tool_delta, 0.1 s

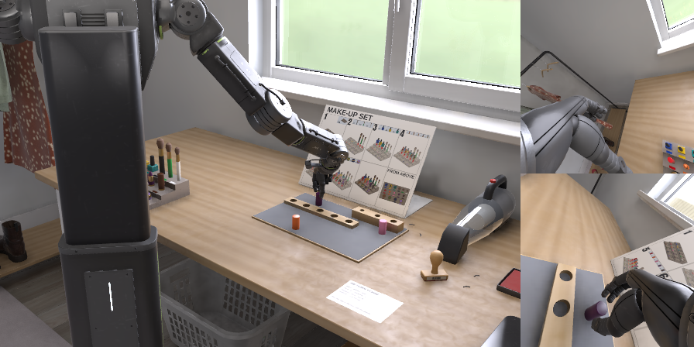R 190 697 1635, 0 100 0, -16 0 99, 33, tips 13 16 105, 20 62 105, 5 62 105, -8 34 56, -18 33 50. L -488 160 1829, 0 100 0, 13 0 -99, 81, tips 13 10 103, 18 -89 104, 3 -90 105, -11 -90 102, -24 -88 86. Base. Camera 1511, 0 36 93, 100 0 0

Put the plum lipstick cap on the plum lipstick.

R500500510500500500500t500500500i500500500m500499500l500500500 L500500500500500500500 B500500500
